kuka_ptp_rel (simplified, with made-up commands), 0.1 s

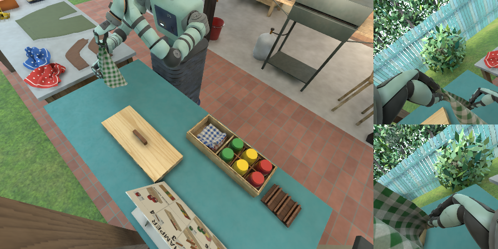R joints 45 24 -29 96 42 -47 110, 610 6 956, 22 94 -27, 95 -27 -15, 0, tips 13 34 106, 18 43 106, 3 41 106. L joints 85 36 -30 100 91 -127 106, 570 60 1152, 14 -21 -97, -99 0 -14, 0, tips 13 -35 104, 19 -45 105, 3 -40 104. Torso joints 220. Base. Camera 883 836 1646, -44 -33 -83, -68 73 7

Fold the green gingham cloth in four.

R: SET_thumb({thumb_x 0.0, thumb_y 1.8, thumb_z -0.6})
R: SET_index({index_x 0.0, index_y -0.9, index_z 0.0})
